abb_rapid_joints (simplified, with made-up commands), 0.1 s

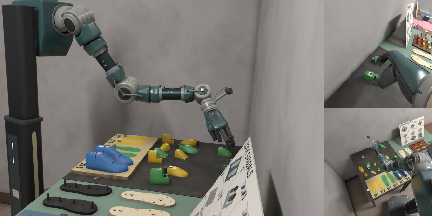R joints 25 21 64 64 -48 -66 95, 305 -741 126, 25 -36 -90, -82 -57 0, 50, tips 15 14 124, 24 79 125, 6 79 125, -10 40 66, -22 39 59. Torso joints 814. Base. Camera -836 -1187 511, 81 55 -21, 56 -83 4
MoveAbsJ [24.6,21.4,63.8,64.3,-48.1,-65.7,94.5], v10, fine, tool0;
g_MoveTo 49.8;
Set_thumb [15.4,14.2,124.2];
Set_index [24.2,78.9,125.2];
Set_middle [6.4,79.2,125.1];
Set_ring [-10.1,40.4,65.8];
Set_little [-21.7,39.3,59.1];
Set_torso [814.0];
Set_base [0.0,0.0,0.0];

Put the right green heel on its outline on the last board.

MoveAbsJ [24.3,20.5,63.8,66.1,-48.0,-66.3,94.0], v150, fine, tool0;
g_MoveTo 49.4;
Set_thumb [15.8,15.1,124.3];
Set_index [24.2,78.3,125.2];
Set_ring [-10.1,40.4,65.3];
Set_little [-21.4,39.3,59.2];
Set_base [7.0,-19.9,0.0];
